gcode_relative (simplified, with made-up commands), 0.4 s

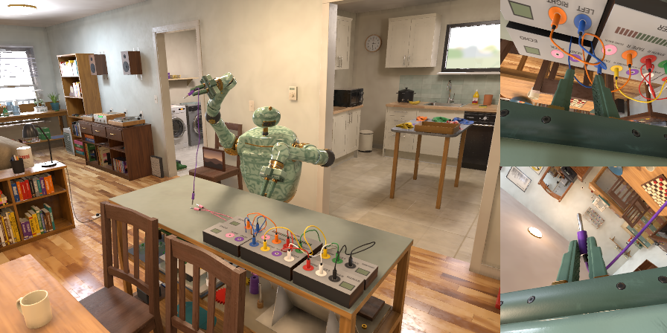R 634 -151 650, 90 -40 -18, 10 59 -80, 12. L 715 256 211, 55 -13 -83, 25 97 1, 27. Base. Camera 2008 837 758, -86 -43 -28, -44 90 -3

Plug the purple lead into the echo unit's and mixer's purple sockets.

T1 G91 G1 X-0.3 Y0.3 Z3.2 A0.1 B-0.3 C0.4 S0.0
